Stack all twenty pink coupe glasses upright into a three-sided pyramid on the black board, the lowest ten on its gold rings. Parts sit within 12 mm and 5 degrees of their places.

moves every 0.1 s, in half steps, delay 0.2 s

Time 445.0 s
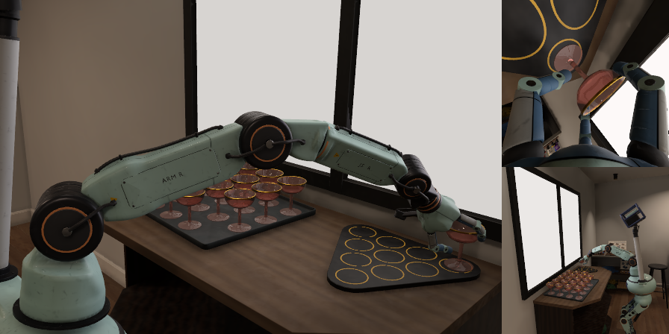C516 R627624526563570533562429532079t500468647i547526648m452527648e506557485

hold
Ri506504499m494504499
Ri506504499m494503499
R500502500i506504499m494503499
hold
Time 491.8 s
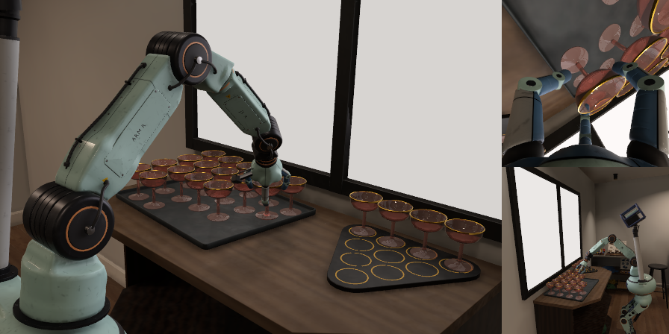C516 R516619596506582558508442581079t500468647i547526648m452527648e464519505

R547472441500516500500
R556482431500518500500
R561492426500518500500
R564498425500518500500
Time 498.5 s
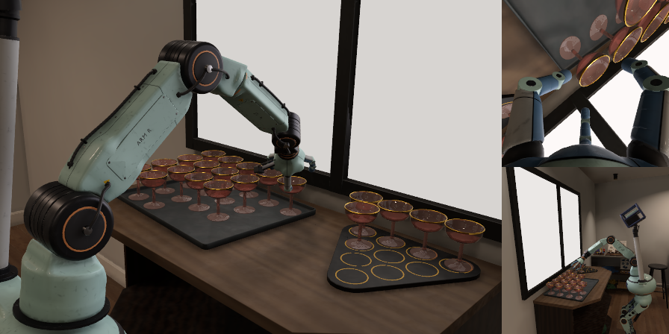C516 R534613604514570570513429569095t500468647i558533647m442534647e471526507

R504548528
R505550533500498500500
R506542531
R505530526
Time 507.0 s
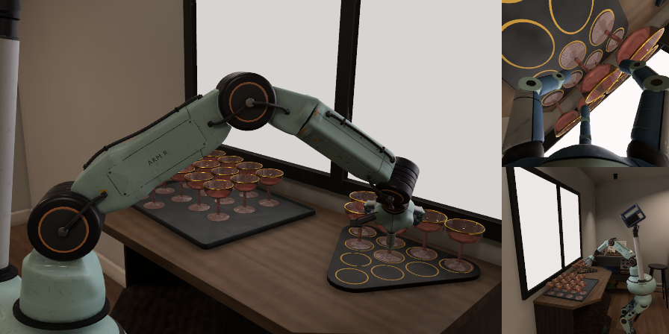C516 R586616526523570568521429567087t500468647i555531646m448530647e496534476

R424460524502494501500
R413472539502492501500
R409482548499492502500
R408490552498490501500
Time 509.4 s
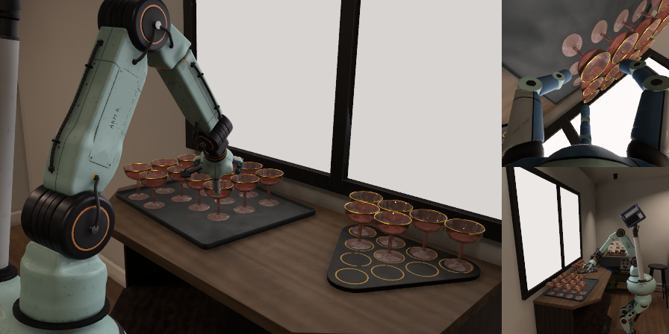C516 R481611590502570571501429570087t500468647i555531646m448530647e448505493

hold
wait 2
Ri502502500m495503499
hold
Ri502502500
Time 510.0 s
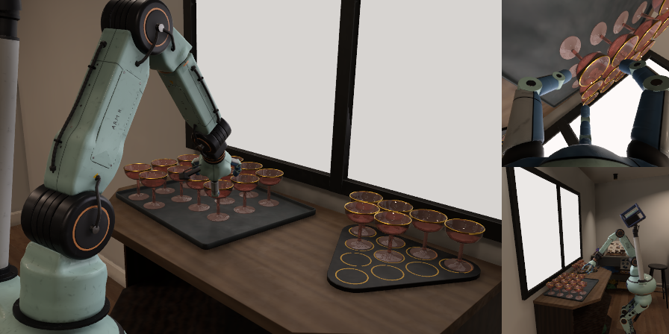C516 R480612591502570571501429570088t500468647i555531646m448530647e448506494

Ri502501500m497502500
hold
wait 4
R501510504
R500522513
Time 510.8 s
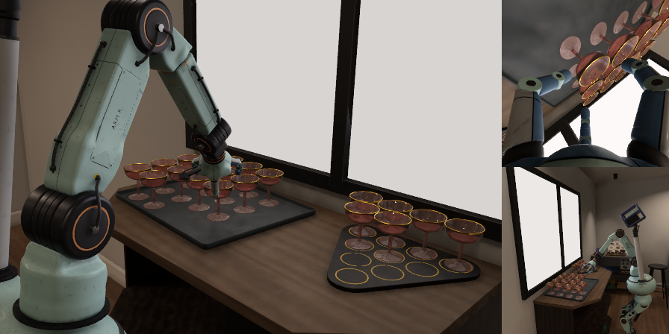C516 R480612591502570571501429570094t500468647i558533647m442533646e448506494

R500536521
R500546527
R501548532
R501542534
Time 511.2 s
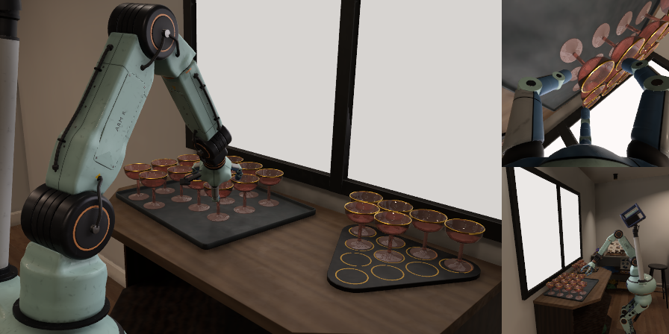C516 R480619595502570571501429570094t500468647i558533647m442533646e451510500

R500530527
R500520521
R500510513
R500504508
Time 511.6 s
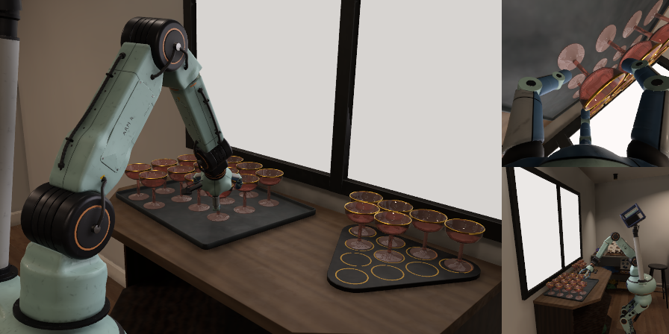C516 R481627602502570571501429570094t500468647i558533647m442533646e454515507

hold
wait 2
Ri494496501m506496501
hold
Ri494496501m506496501
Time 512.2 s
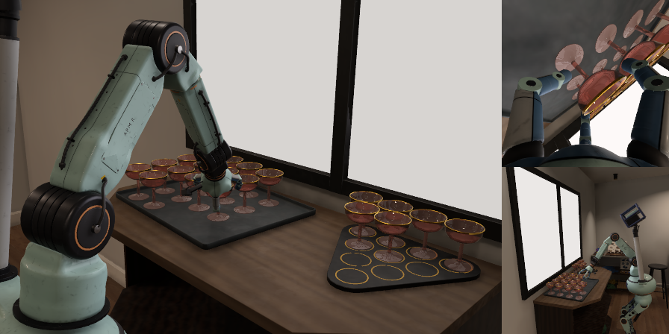C516 R480627602502570571501429570094t500468647i558533647m442533646e454516508

Ri494497501m506497501
Ri494497500m506497500
hold
Rm503498500
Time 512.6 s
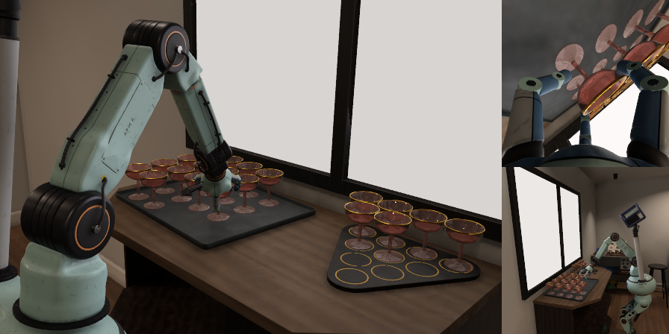C516 R480627602502570571501429570083t500468647i550529648m450529648e454516508

Ri495498500m504498500
Ri494497500m506498500
Ri493497500m507497500
R500500500499498502500m507498500
Ri493498500m507498500
R500502500500500500500i492499500
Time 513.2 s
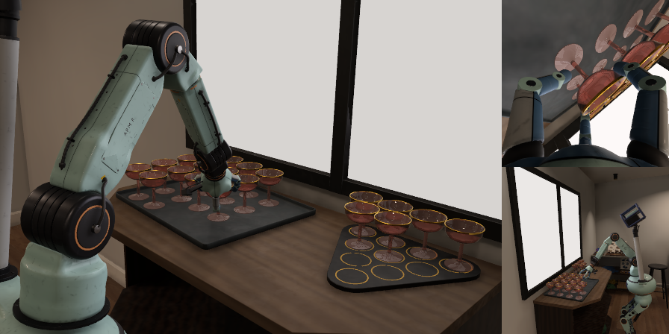C516 R480627602501570571501429570079t500468647i548527647m452527647e454516508

hold
R500500500
hold
R500494500
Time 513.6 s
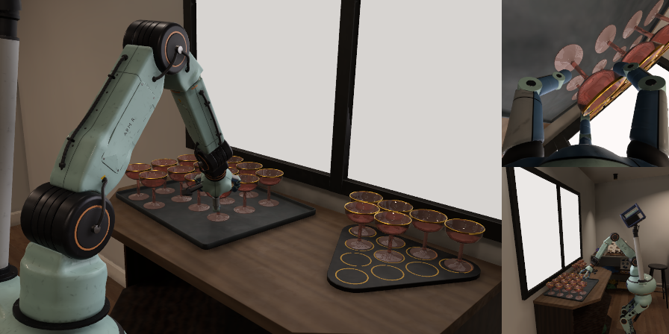C516 R480627602501570571501429570079t500468647i548527647m452527647e454516508

R501486498
R503474497
R507462492
R516454482500502500500
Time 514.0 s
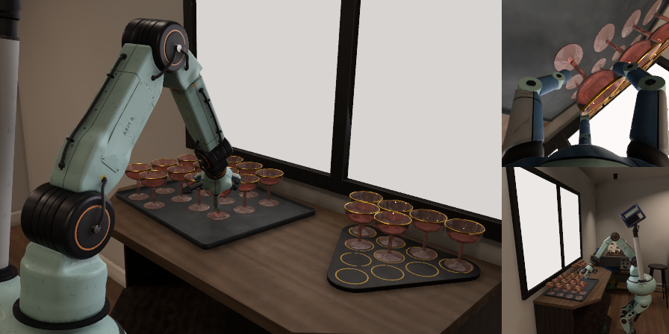C516 R481624602501570571501429570078t500468647i547527647m452526647e453514506

R528450469
R545456455500504500500
R560466447500504500500
R572476440500504500500
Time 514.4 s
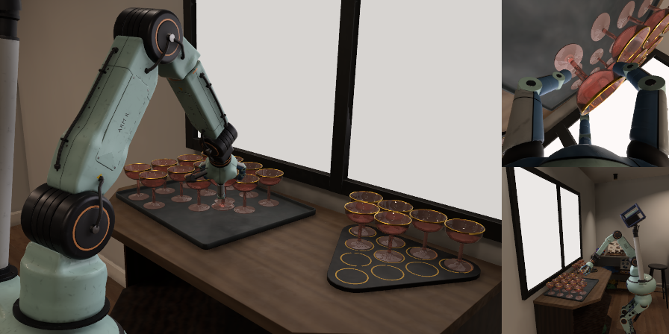C516 R489613594503570571502429570078t500468647i547527647m452526647e452509498

R577486435500506500500
R580490434500506500500
R580494434500504500500
R582498434500504500500
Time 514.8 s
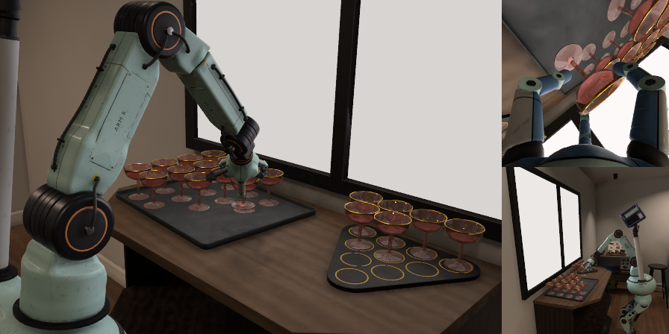C516 R506610579505570571505429570078t500468647i547527647m452526647e455507491

R581500436500506500500
R579500436
R580500434498504499500
R578502433498506499500
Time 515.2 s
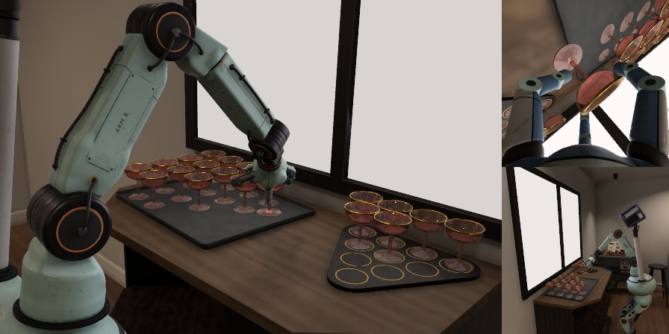C516 R521610567507570571506429570078t500468647i547527647m452526647e461509487

R578500433
R578500433500504500500
R579502431500504500500
R577504431501504498500
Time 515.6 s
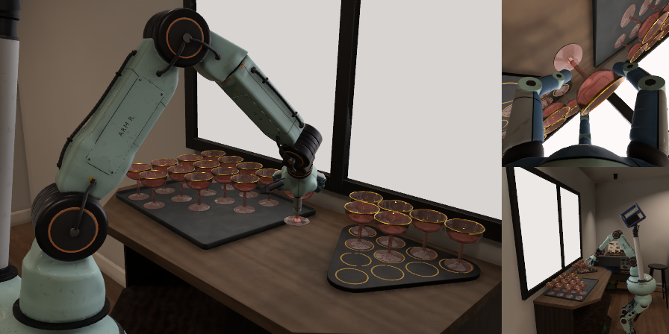C516 R541610550509571570509429570078t500468647i547527647m452526647e469512484

R577502431501504498500
R577500431500504500500
R577502431500504500500
R577504431500504500500
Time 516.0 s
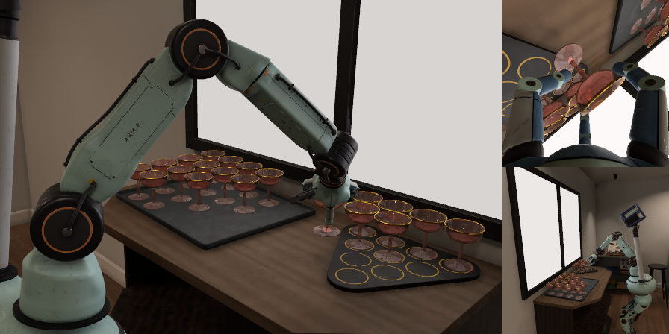C516 R558610534511570570510429570078t500468647i547527647m452526647e479517479

R576504433500504500500
R577504435501504498500
R581506436501506498500
R583508443500508500500
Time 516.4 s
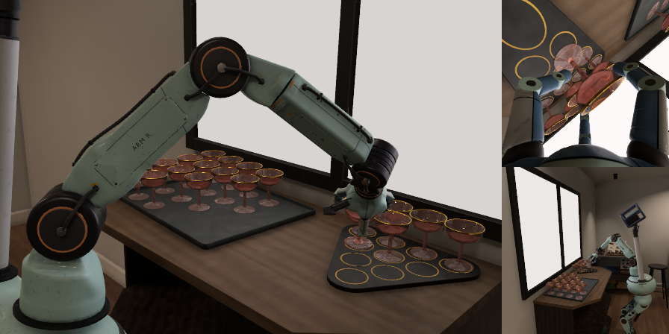C516 R573611521513571570512429570078t500468647i547527647m452526647e489525473

R585510452500508500500
R585514467501510498500
R582518484501512498500
R572520503501514498500
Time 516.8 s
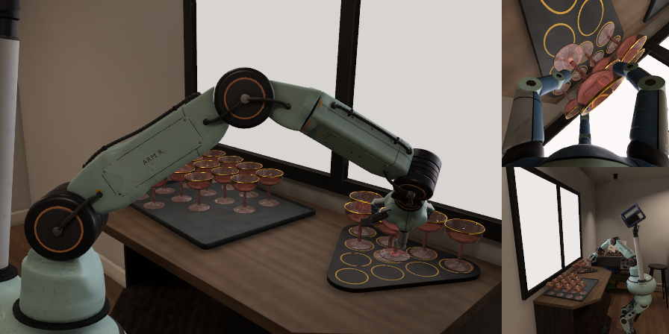C516 R592613511516571569516429569078t500468647i547527647m452526647e500538467

R558520517501512498500
R537514521
R522510519501504498500
R511506514
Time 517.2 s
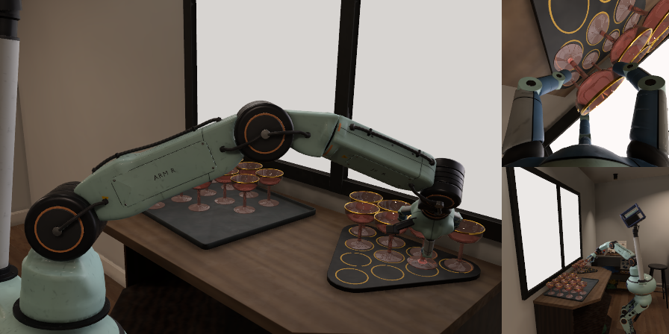C516 R605618512521571567521429568078t500468647i547527648m452526647e507551468

R505502510
hold
hold
hold
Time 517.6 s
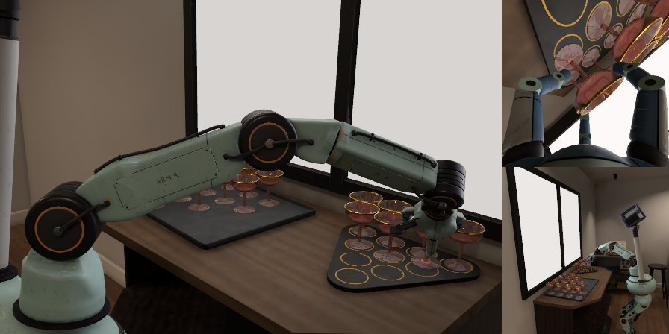C516 R606618515522571567521429567078t500468647i547527648m452526647e508553469

R499504502
R500508506
R503516509
R505520512
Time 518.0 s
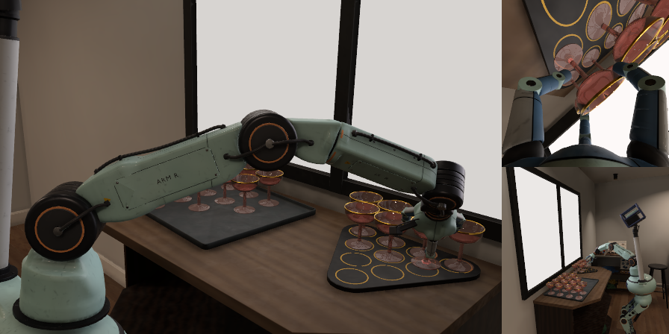C516 R606620515522571567521429567078t500468647i547527647m452526647e508554469

R503520509
R502518507
R501512504
R501506502
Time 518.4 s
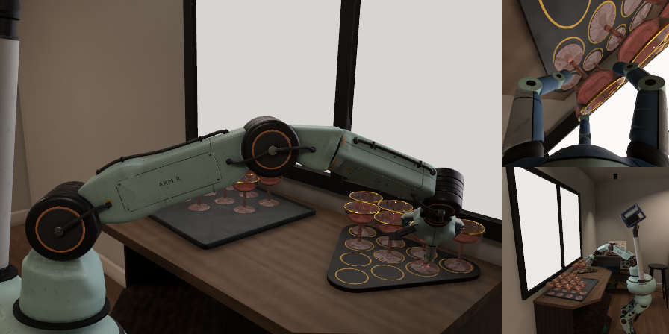C516 R607624517522571567521429567078t500468647i547527648m452526647e509557470

R500502500
hold
hold
hold
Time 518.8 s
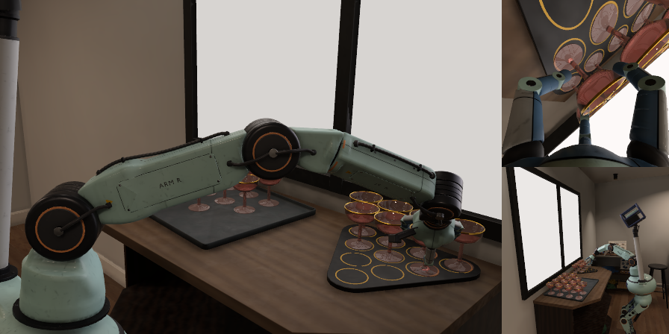C516 R607625517523570567521429567078t500468647i547527647m452526647e509557470

Ri506503500m494503500
hold
Ri506504500m494504500
Ri504503499m496503499
Ri501501499m499502499
hold
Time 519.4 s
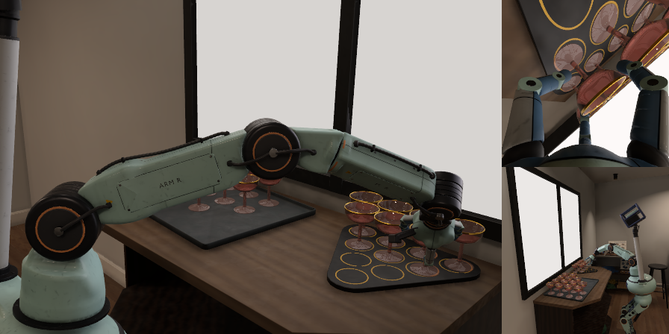C516 R607625517522570567521429567088t500468647i553530647m446531647e509558470

Rm501500500
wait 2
R495496488
R491486472
R487464461
R481448459
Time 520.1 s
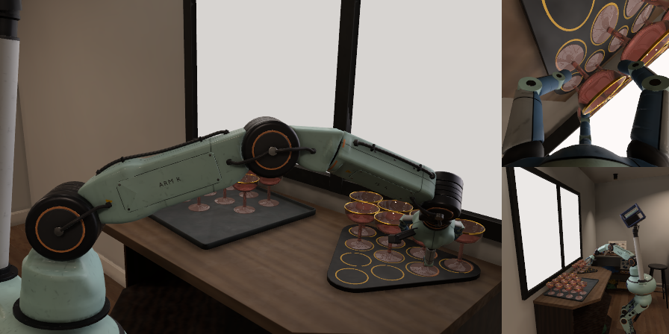C516 R606623515523570567521429567087t500468647i553530647m447530647e509555469

R468442480
R455448505499496502500
R438456534499494502500
R428466552499494502500
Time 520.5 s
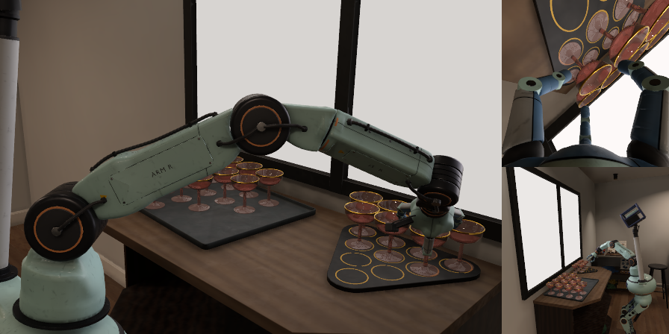C516 R598611511522570568520429567087t500468647i553530647m447530647e503542467

R423474563500494500500
R423480569498492501500
R425482572498492501500
R429486571498492501500
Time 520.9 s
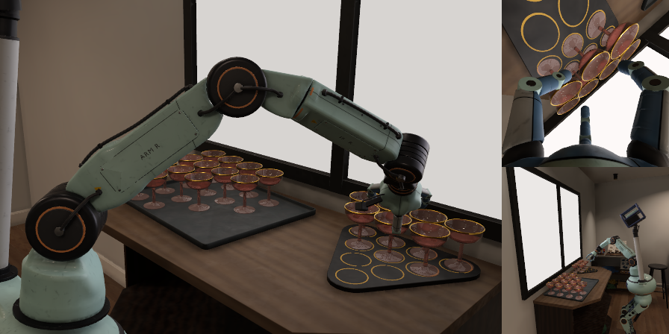C516 R583606523519571568517429568087t500468647i553530647m447530647e491528474

R428488575498492501500
R428490575498492501500
R429492573498494501500
R429492573498494501500
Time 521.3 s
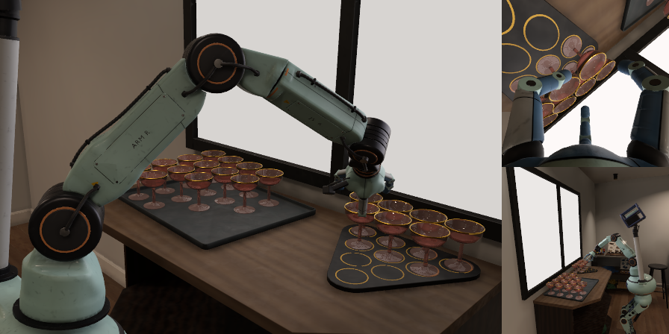C516 R567603540515572568514430570087t500468647i553530647m447530647e481520480

R427494572498492501500
R425496572498492501500
R425498572499494502500
R425500572499492502500
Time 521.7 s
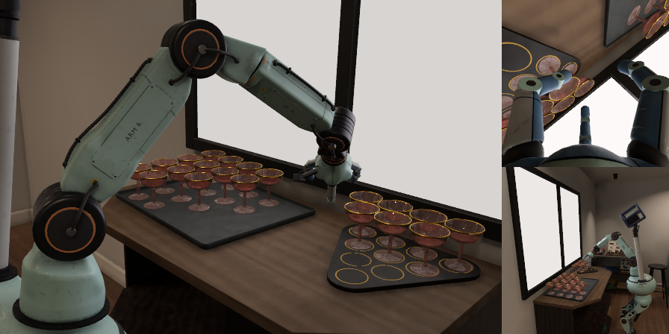C516 R549602558511573567511432572087t500468647i553530647m447530647e473514485

R425502570498492499500
R425504570498494499500
R423504569499494502500
R423506569499492502500
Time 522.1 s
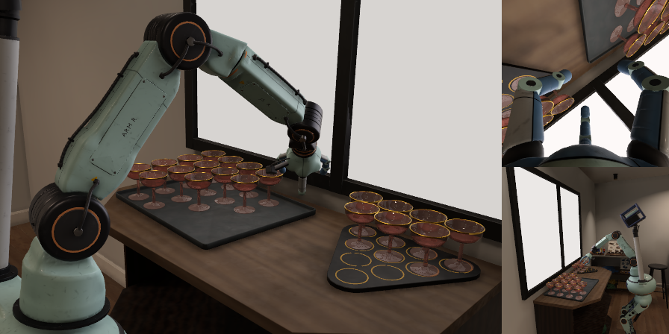C516 R534602571508574567508433574087t500468647i553530647m447530647e465512490

R425506570498492499500
R425508570498494499500
R427510570498494501500
R429512573498494501500
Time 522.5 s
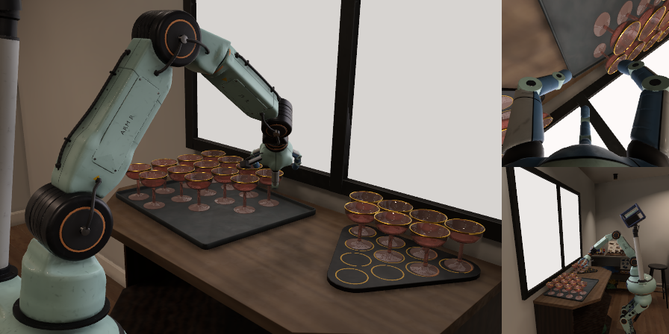C516 R517604587505575566504434575087t500468647i553530647m447530647e460511495

R437518571498494499500
R445524565500494500500
R464524550
R482522532
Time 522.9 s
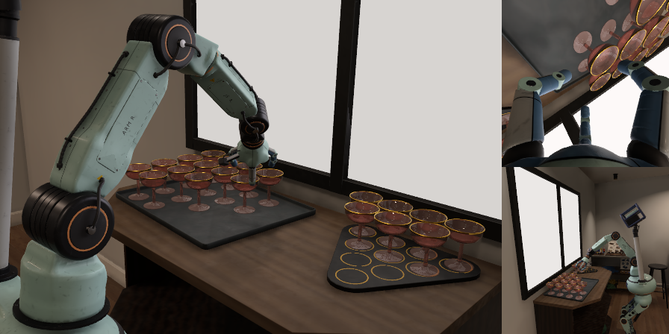C516 R503608602502576565501435576087t500468647i553530647m447530647e457514503

R493512517500500500500
R498506506
hold
hold
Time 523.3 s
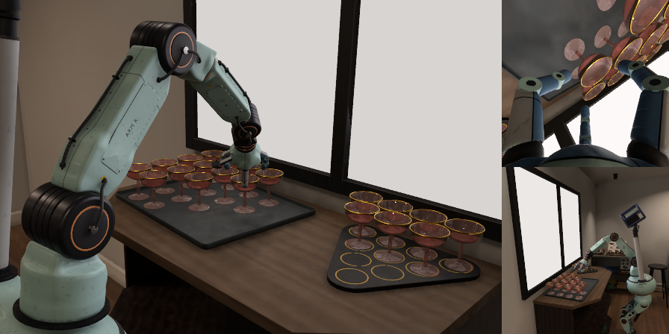C516 R500611607501576565501435576087t500468647i553530647m447530647e458516506

hold
R501508504
R501520511
R500536521
R500548529
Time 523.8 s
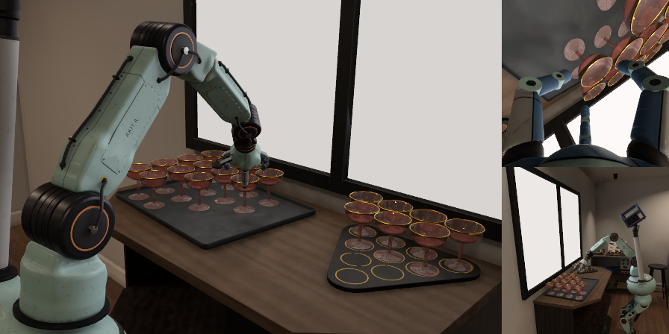C516 R500613608501576565501435576087t500468647i553530647m447530647e459518507

R499548533
R499542533
R500530527
R502520521
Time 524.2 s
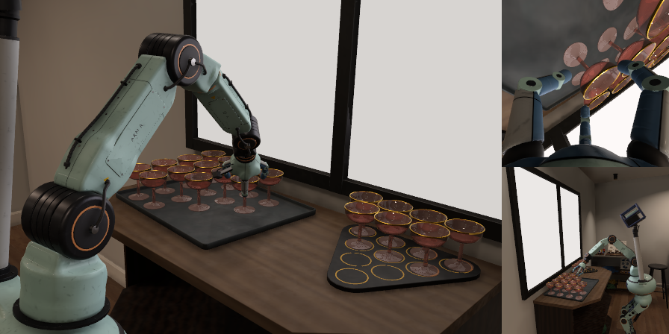C516 R500622614501576565501435576087t500468647i553530647m447530647e461525515

R500510513
R500504506
R499502502
hold
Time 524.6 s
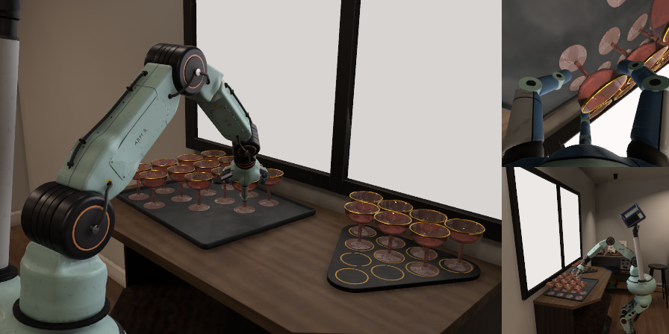C516 R500626618501576565501435576087t500468647i553530647m447530647e462528517

hold
Ri494497501m506497501
hold
Ri494497501m506497501
Ri495497500m504498500
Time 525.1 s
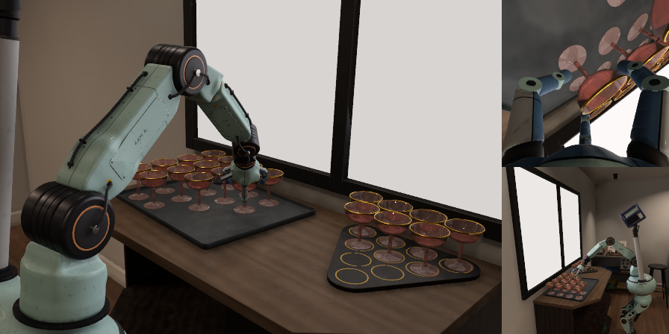C516 R500626618501576565501435576082t500468647i550529647m450529648e462528517

Ri495497500
Ri494497500m504498500
Ri493497500m505498500
Ri493498500
Ri493498500m507499500
Ri493499500
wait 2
R500494500
R500486500
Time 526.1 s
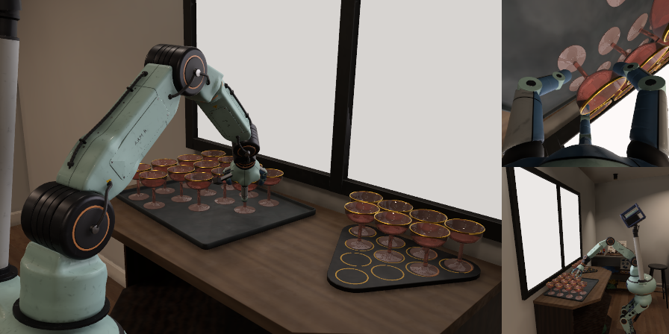C516 R500626618501576565501435576079t500468647i547527647m452527648e462528517

R501472496
R503460490
R509452478500502500500
R517454463500506500500
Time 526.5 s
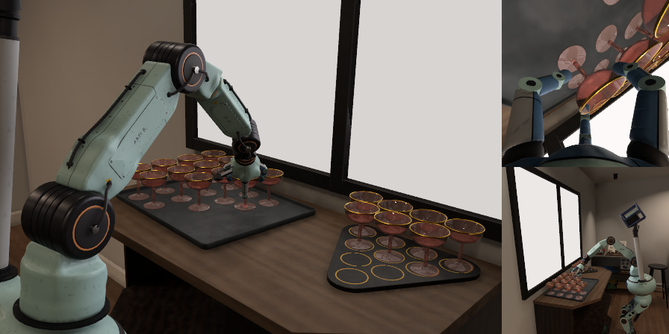C516 R501621617502576565501435576079t500468647i547527647m452527648e461525515

R529460444500510500500
R538472428500512500500
R547482418500514500500
R548492414499516502500
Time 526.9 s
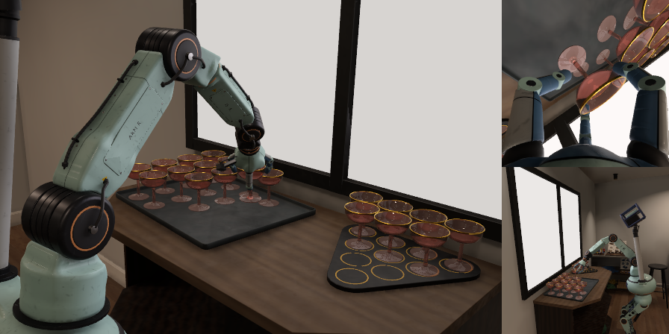C516 R508612603507576565507435575079t500468647i547527647m452527648e460517506

R549496410499516502500
R549498410498516499500
R551500411498516499500
R552500409500514500500
